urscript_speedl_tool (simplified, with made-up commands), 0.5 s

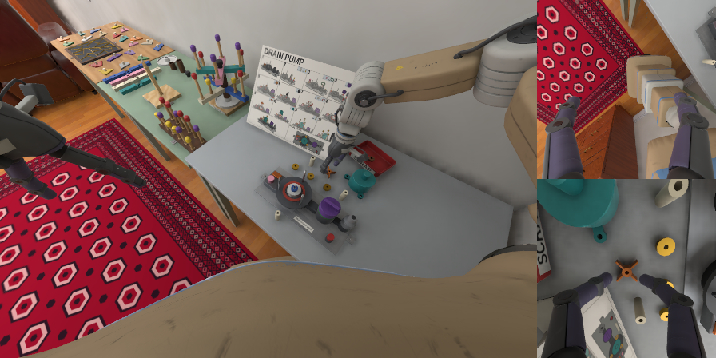R 214 527 381, 0 100 0, -81 0 -59, 37, tips 0 -28 145, 0 26 146. L -309 260 152, 0 100 0, 99 0 15, 126, tips 0 75 146, 0 -74 147. Base. Camera 567, -2 84 53, 100 2 0

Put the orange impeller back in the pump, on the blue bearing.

right: speedl(in_tool([0.003, 0.001, 0.028, 0.00, -0.01, 0.10]), a=5)
right: rq_move(198)
right: set_thumb([0.000, 0.012, 0.001])
right: set_index([0.000, -0.013, 0.000])
left: speedl(in_tool([0.000, 0.000, 0.000, 0.00, 0.00, 0.00]), a=5)
left: rq_move(0)
left: set_thumb([0.000, 0.000, 0.000])
left: set_index([0.000, 0.000, 0.000])
set_base([0.000, 0.000, 0.000])
